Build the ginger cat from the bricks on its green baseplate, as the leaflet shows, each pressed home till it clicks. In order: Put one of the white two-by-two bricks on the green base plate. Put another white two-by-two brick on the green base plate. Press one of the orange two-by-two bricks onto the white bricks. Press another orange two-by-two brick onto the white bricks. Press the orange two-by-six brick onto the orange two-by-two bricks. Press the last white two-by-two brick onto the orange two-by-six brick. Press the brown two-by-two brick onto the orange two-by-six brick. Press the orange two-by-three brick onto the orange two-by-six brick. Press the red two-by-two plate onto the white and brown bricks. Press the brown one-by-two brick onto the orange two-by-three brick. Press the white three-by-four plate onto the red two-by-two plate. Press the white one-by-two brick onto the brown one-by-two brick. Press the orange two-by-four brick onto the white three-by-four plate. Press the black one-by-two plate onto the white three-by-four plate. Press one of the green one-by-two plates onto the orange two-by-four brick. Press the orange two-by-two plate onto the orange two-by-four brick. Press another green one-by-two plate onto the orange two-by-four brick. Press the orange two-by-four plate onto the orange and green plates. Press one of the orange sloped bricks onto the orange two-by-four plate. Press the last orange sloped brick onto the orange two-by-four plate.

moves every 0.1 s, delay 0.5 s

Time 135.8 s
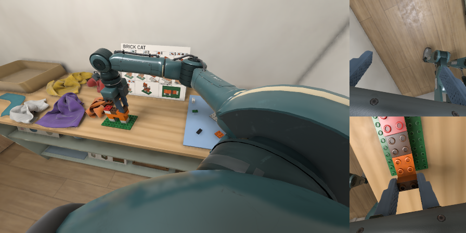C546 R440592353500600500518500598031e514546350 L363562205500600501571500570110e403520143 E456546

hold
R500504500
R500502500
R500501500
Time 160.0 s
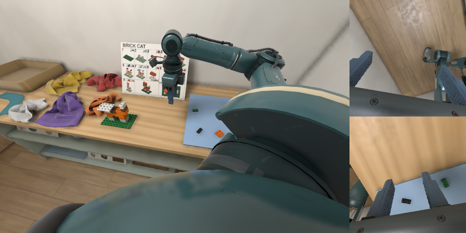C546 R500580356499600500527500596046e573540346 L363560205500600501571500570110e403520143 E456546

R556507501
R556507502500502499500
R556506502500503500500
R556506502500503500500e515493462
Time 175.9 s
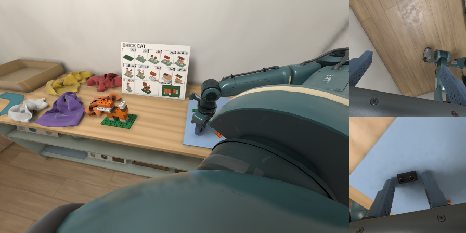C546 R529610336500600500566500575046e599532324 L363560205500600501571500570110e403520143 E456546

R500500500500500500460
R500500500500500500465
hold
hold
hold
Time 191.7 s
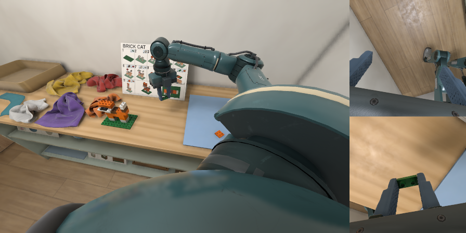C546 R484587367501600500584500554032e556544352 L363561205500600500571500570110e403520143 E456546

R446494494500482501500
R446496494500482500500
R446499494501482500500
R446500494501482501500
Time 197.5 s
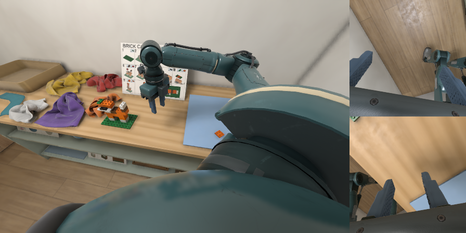C546 R485585345500600500556500583046e559543351 L363561205500600501571500570110e403521143 E456546

R555511490500509500500
R555511490500509500500e539478441
R553511490499509499500e532479441
R550513490499508499500e524482443 Le501496499
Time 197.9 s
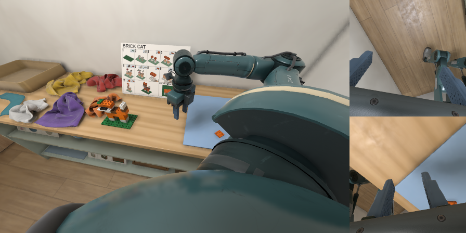C546 R508590341500600500566500575046e583540340 L363561205500600501571500570110e403521143 E456546

R544516492500507499500
R530518494500505500500
R517517497
R507510499
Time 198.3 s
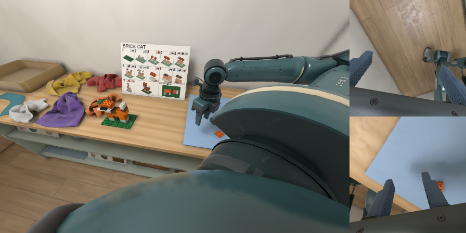C546 R531595337500600500576500565046e604530317 L363561205500600501571500570110e403521143 E456546

hold
R500500500
hold
hold
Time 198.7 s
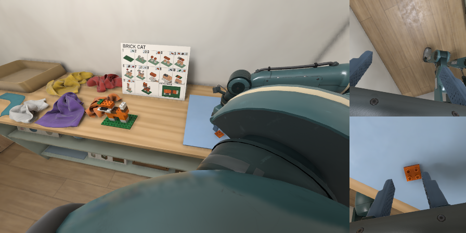C546 R549602333500600500582500557046e611524298 L363561205500600501571500570110e403520143 E456546

R500501500
R500507500
R501513500
R501517500
R500516500
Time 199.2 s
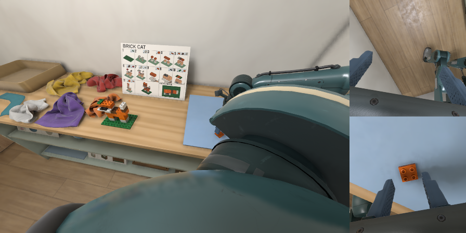C546 R551604333500600500582500557046e611523297 L363561205500600501571500570110e403520143 E456546

R500513500
R500508500
R500504500
hold
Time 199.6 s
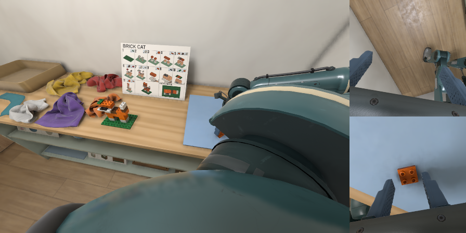C546 R551608333500600500582500557046e611523298 L363561205500600501571500570110e403520143 E456546

hold
R500500500500500500460
R500500500500500500460
R500500500500500500460
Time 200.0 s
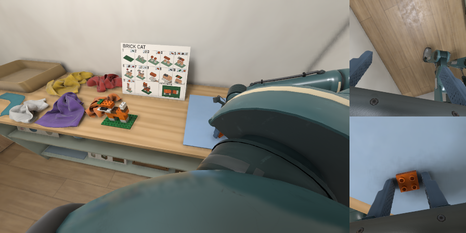C546 R551613333500600500582500557046e610524301 L363561205500600501571500570110e403520143 E456546

hold
hold
hold
hold
hold
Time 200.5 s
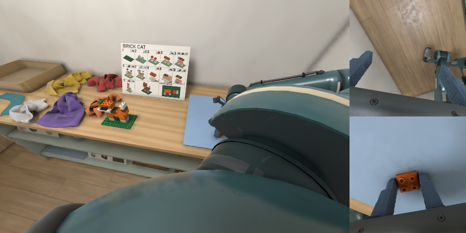C546 R551613333500600500582500557033e610524301 L363561205500600501571500570110e403520143 E456546

R500490500e502502493
R500481500
R500477500
R500479500
R500488500
R500496500
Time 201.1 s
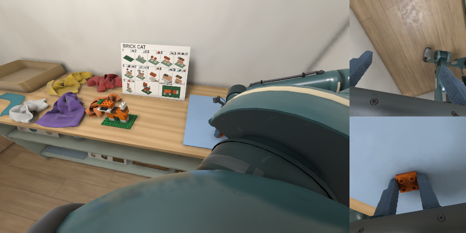C546 R551613333500600499582500557031e610524301 L363561205500600501571500570110e403520143 E456546

hold
hold
R495491501
R487483503500498500500
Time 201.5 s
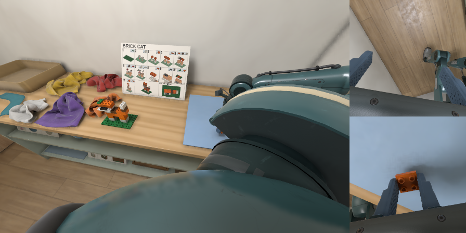C546 R551603333500600500582500557031e611523297 L363561205500600501571500570110e403520143 E456546

R472481506500495500500
R457483508500493500500
R447486510500491500500
R445488511500490500500
R444488511500490500500
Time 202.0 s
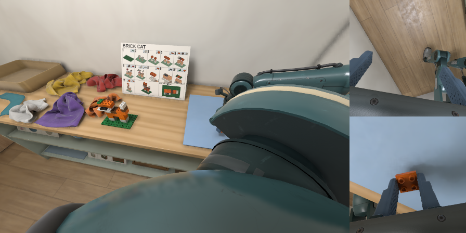C546 R550602333500600500582500557031e611523297 L363561205500600501571500570110e403520143 E456546

R444488510500491501500
R444488510500491501500
R445488511500491500500e446518543
R444488511501490500500e441512537
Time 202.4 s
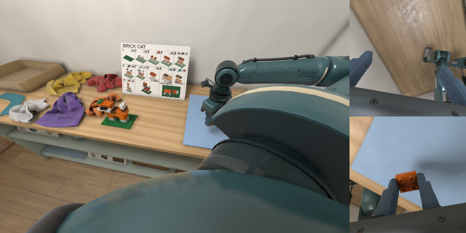C546 R534594336500600500576500565031e605528314 L363561205500600500571500570110e403520143 E456546

R444488510501490500500
R445488510500490500500
R445487511500490501500
R444488511500491501500
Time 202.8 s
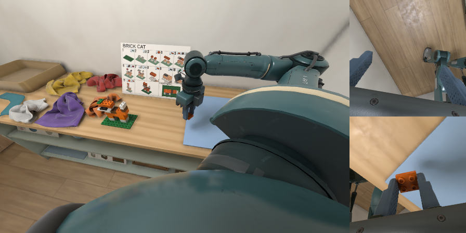C546 R511589340500600499567500575031e586539338 L363561205500600500571500570110e403520143 E456546

R445489510501491501500
R445490510501490501500e447492504
R444491511501490501500e447484500
R444493512500490500500e448483496
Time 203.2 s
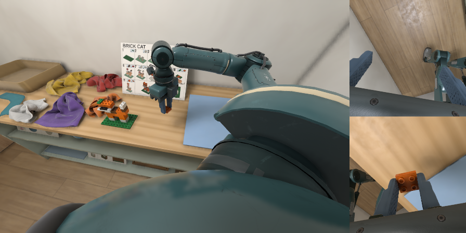C546 R488584345501600499555500583031e560543351 L363561205500600500571500570110e403520143 E456546

R444495512501490500500
R444499512501490501500
R444500511501491501500
R446502512501491501500
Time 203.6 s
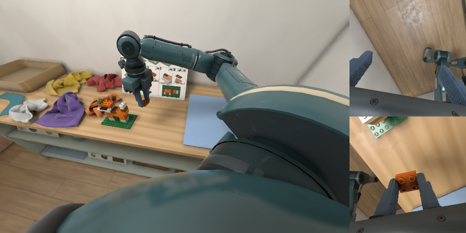C546 R464578349500600500543500590031e536542354 L363560205499600500571500570110e403520143 E456546

R451506511501491501500
R467513508501494501500
R484517505501497501500
R495513503
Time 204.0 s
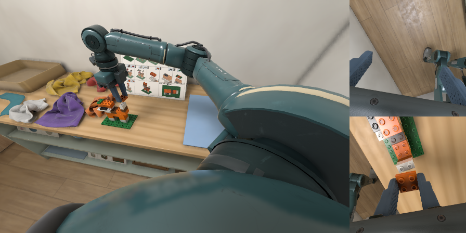C546 R440577353501600499529500596031e513537350 L363561205500600500571500570110e403520143 E456546

hold
hold
hold
hold
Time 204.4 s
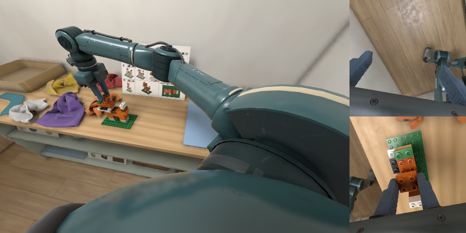C546 R420579356501600500518500598031e492536340 L363561205500600500571500570110e403520143 E456546

R500502501
R499504500
R499504500
R499503501
R498503501
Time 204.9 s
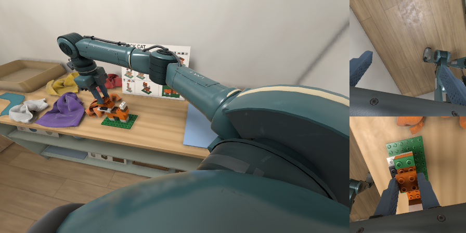C546 R419582357500600500517500599031e491537339 L363561205500600500571500570110e403520143 E456546

R498503500
R498503500
R499503501
R499506500
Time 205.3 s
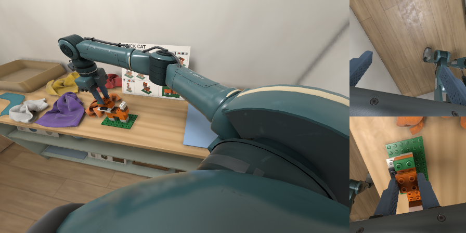C546 R419583357500600500517500599031e491538339 L363561205500600501571500570110e403520143 E456546

R500508500
R500510500
R500512500
R500510500
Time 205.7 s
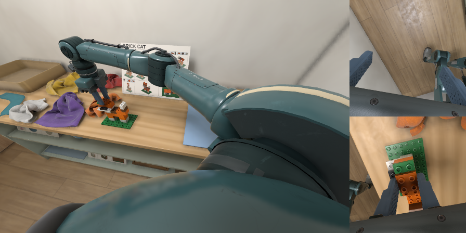C546 R418585357500600500517500599031e490538338 L363561205500600501571500570110e403520143 E456546

hold
R500506500
R500502500
R500501500
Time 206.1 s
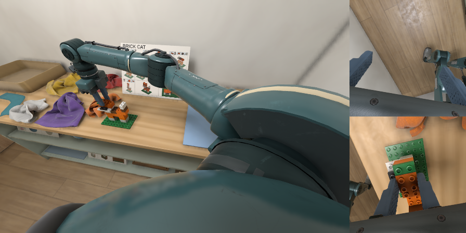C546 R417586358500600500517500599031e490539338 L363561205500600501571500570110e403520143 E456546

hold
hold
R500501500500500500514
R500501500500500500510
R500501500
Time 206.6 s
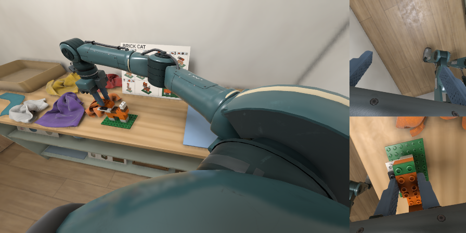C546 R418586357500600500517500599031e490539338 L363561205500600501571500570110e403520143 E456546

hold
hold
hold
R501490500
R504481501500500500505
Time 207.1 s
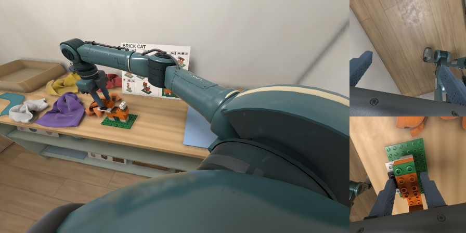C546 R418586357500600500517500599041e490539338 L363561205500600501571500570110e403520143 E456546

R518479503e519490514
R535484506500499500500e537495524
R549491508499498500500e550499527
R553499508
R554501509500498499500
R555501509500498499500
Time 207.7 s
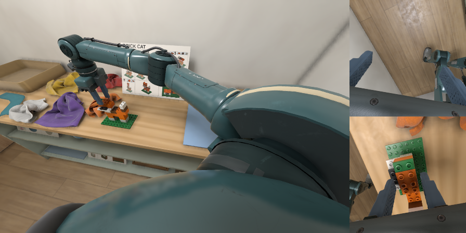C546 R418582358500600500517500599045e491537339 L363561205500600501571500570110e403520143 E456546

R555502509499498500500
R555504509499498500500
R555505508499498499500
R555506508499498499500
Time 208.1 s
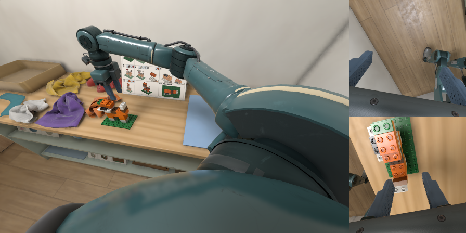C546 R436578361499600500515500599046e509537349 L363561205500600500571500570110e403520143 E456546

R555507509500498500500
R556507509500498500500e553498491
R555507508500498499500
R554506508500498499500
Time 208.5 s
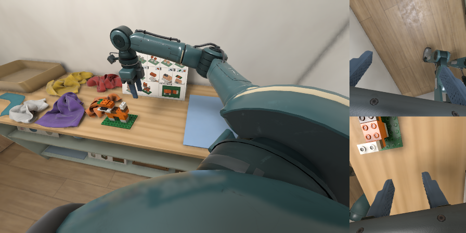C546 R459579365499600500512500599046e532540354 L363561205500600501571500570110e403520143 E456546

R553507509499498500500
R554506509499498500500
R555506508500498499500
R554506508500498499500
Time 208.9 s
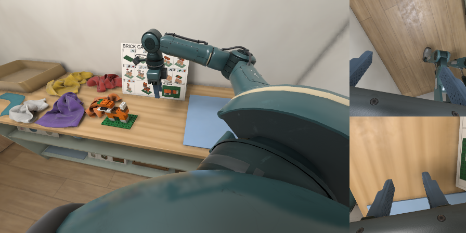C546 R482582369499600500509500600046e555541353 L363561205500600501571500570110e403520143 E456546

R555507509500498500500
R554507509500498500500
R555507508500498499500
R555507508500498499500
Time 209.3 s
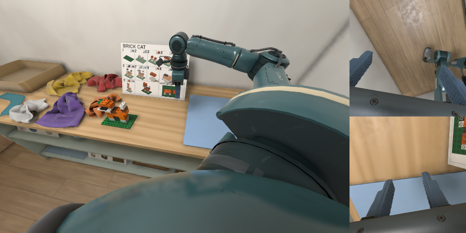C546 R505584372499600500506500600046e575540345 L363561205500600501571500570110e403520143 E456546

R554506508500498500500
R553506508500498500500e518496477
R554506509500498500500e515498479
R555507509500498499500
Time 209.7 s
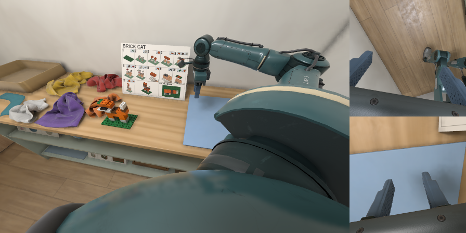C546 R528587376499600500503500600046e590537334 L363561205500600501571500570110e403520143 E456546

R554507508500498499500
R553506508500498500500
R553506508500498500500
R554507508500498499500
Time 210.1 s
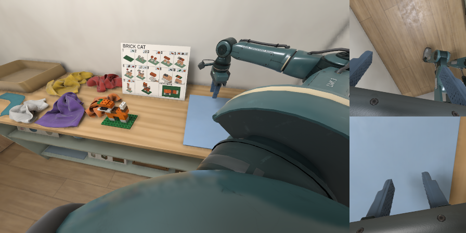C546 R551590380500600500500500600046e600534323 L363561205500600501571500570110e403520143 E456546

R554507508500498499500
R553506508500498500500e501505498
R554506508501498500500
R552507508500498499500
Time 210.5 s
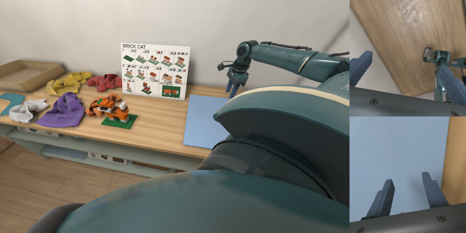C546 R574593384499600500497500600046e605532316 L363561205500600501571500570110e403520143 E456546

R549510508500498499500
R542513507500498499500
R530515505
R517515503
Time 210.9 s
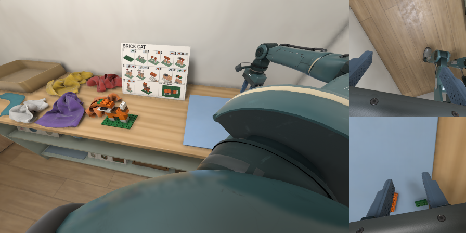C546 R597596388499600499494501600046e606533314 L363561205500600501571500570110e403520143 E456546

R507510502
hold
hold
hold
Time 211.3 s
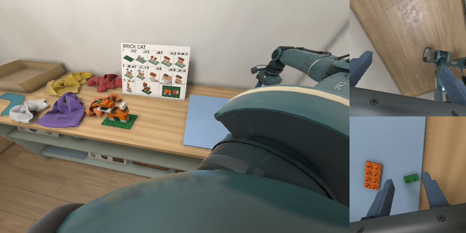C546 R618600391500600499491501600046e603535319 L363561205500600501571500570110e403520143 E456546

R501507500500498500500
R502514500500497500500
R501517500
R500516500500499500500
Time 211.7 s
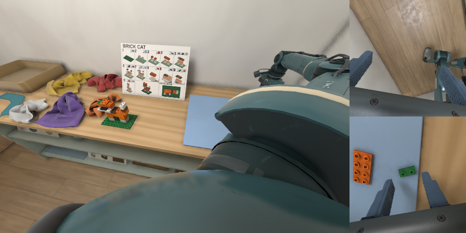C546 R622604392500600500491500600046e601536322 L363561205500600501571500570110e403520143 E456546

R500513500
R500509500
hold
hold
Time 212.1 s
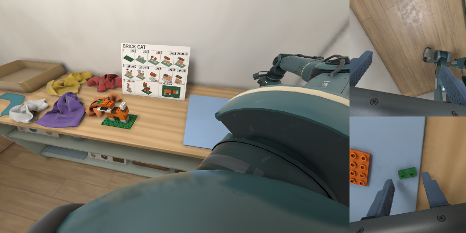C546 R623608392500600500488500599046e600537323 L363561205500600501571500570110e403520143 E456546

hold
R500500500500500500460
R500500500500500500460
R500500500500500500460
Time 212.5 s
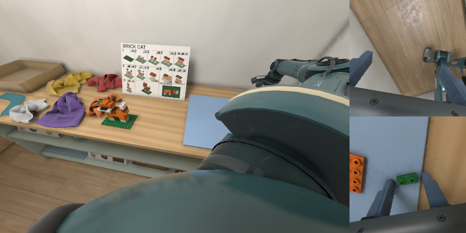C546 R623613392500600500488501599046e599538324 L363561205500600501571500570110e403520143 E456546

R500500500500500500467
hold
hold
hold
hold
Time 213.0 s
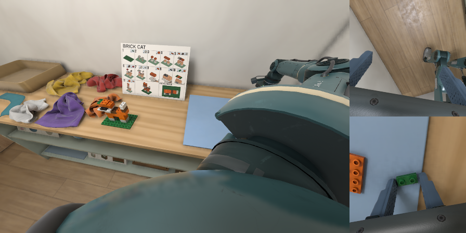C546 R623613392500600500488500599033e599538324 L363561205500600501571500570110e403520143 E456546

R500491500
R500481500
R500477500
R500480500
R500488500
hold
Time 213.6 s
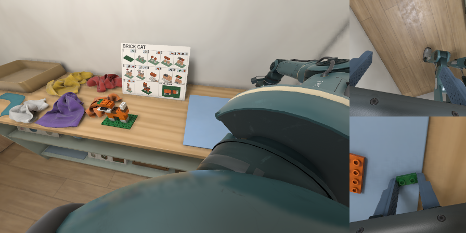C546 R623613392500600500488500599032e599538324 L363561205500600500571500570110e403520143 E456546

hold
hold
R494492499
R487485498
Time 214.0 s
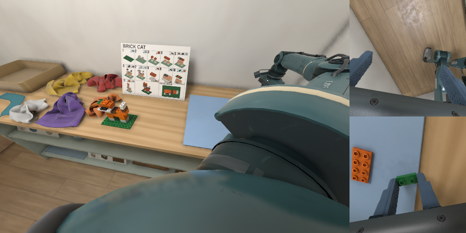C546 R623604392500600500488500599032e601536322 L363561205500600501571500570110e403520143 E456546

R473483495500501500500
R459487494500502501500
R450490492500503501500
R447492491
R445493491500502500500
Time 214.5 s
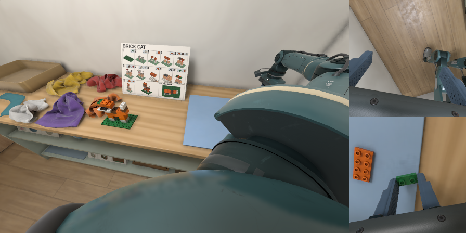C546 R622602392500600500488500599032e601536321 L363561205500600500571500570110e403520143 E456546

R445493491500502500500e501503499
R445493491500503501500e499502502
R445493491500503501500e497502506
R445493491499502501500
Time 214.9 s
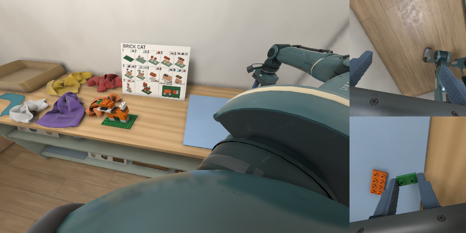C546 R607596389500600500490500600032e605533315 L363561205500600500571500570110e403520143 E456546

R445493492499502501500
R446494491500502501500
R446493491500502500500
R445493491500503500500
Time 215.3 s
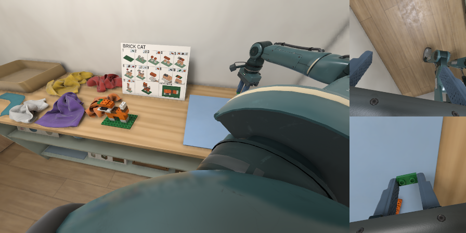C546 R584593385501600501494499600032e606532313 L363561205500600500571500570110e403520143 E456546

R445493491
R446493491500502501500
R446493491499503501500
R445493491
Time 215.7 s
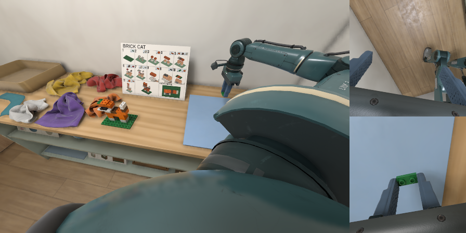C546 R561590381500600500497500600032e603533319 L363561205500600500571500570110e403520143 E456546

R444493491500502500500
R445493491500502500500
R445492491500503501500e462505527
R447493491e460502524
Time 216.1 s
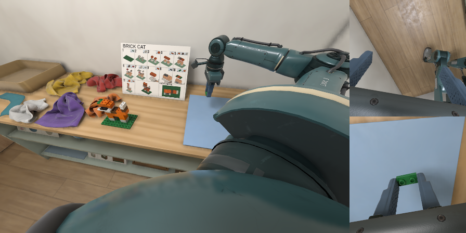C546 R538587377500600500500500600032e595535329 L363561205500600500571500570110e403520143 E456546

R446493491500502500500e455501523
R446493491500502500500
R445493491500503500500
R446493491
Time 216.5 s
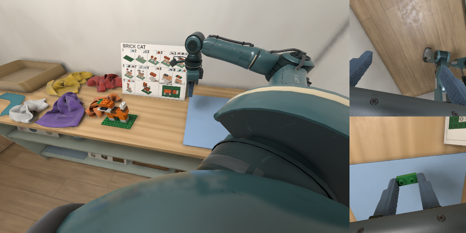C546 R514584372500600500504500600032e581539341 L363561205500600500571500570110e403520143 E456546

R445493490501502501500
R446494491501502501500
R446495491500503501500
R446497491500503500500
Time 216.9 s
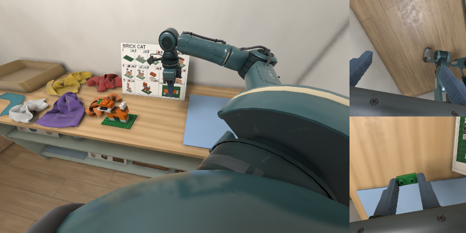C546 R492581368500600499507501600032e563540350 L363561205500600500571500570110e403520143 E456546

R445498490e447493495
R446499491501502500500
R447500491501502501500
R449503491500502501500
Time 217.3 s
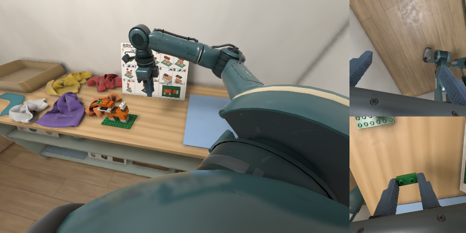C546 R468578364500600500511500599032e541540354 L363561205500600500571500570110e403520143 E456546

R453505492500502501500
R468511495
R485516499
R496513501
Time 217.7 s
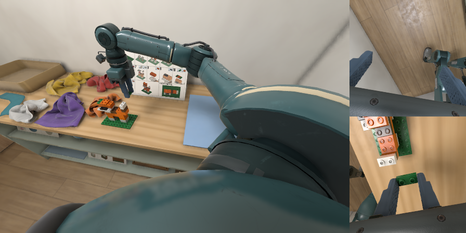C546 R445577360501600500514500599032e518538352 L363561205500600500571500570110e403520143 E456546

hold
hold
hold
hold
